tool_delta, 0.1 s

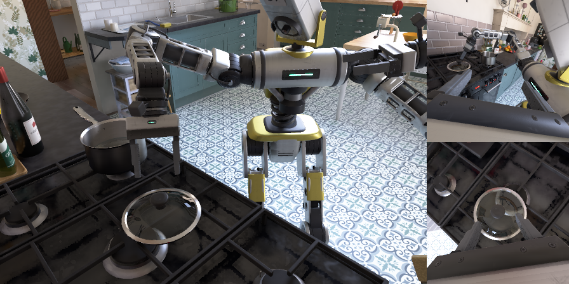R -140 394 553, 4 88 -47, -100 0 -9, 75. L 339 234 758, -98 16 15, 16 3 99, 110. Camera 1446, -2 51 86, 100 4 0

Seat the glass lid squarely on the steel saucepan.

R501501505500499501500 L500500500
